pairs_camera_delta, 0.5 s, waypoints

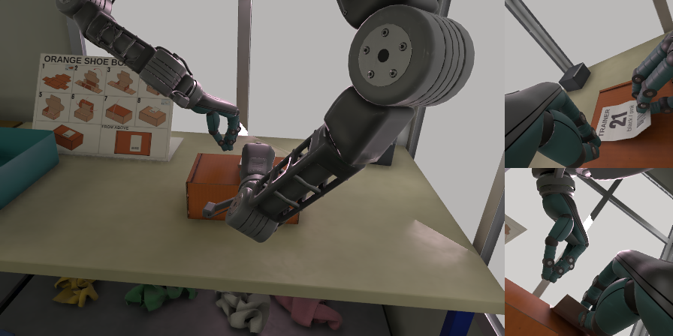R 3 -3 872, 5 11 99, 7 -99 11, 0, tips 15 40 123, 21 52 125, 4 52 125, -12 47 121. L -57 -55 926, 13 85 51, -88 33 -34, 0, tips 14 -39 124, 22 -48 125, 4 -49 125, -12 -51 122. Base. Camera 495, 4 -90 -43

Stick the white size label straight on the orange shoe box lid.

R: position x=+2 y=+2 z=-3 rotation rx=-0.1 ry=-4.5 rz=-1.8 thumb thumb_x=+1 thumb_y=+7 thumb_z=-2 index index_x=+0 index_y=-7 index_z=-3 middle middle_x=+1 middle_y=-3 middle_z=-1 ring ring_x=+0 ring_y=+0 ring_z=+0 | L: position x=+0 y=+0 z=+0 thumb thumb_x=+1 thumb_y=-5 thumb_z=-1 index index_x=+0 index_y=+0 index_z=+0 middle middle_x=+0 middle_y=+0 middle_z=+0 ring ring_x=+0 ring_y=+0 ring_z=+0 | base forward=+0 left=+0 turn_left=+0.0
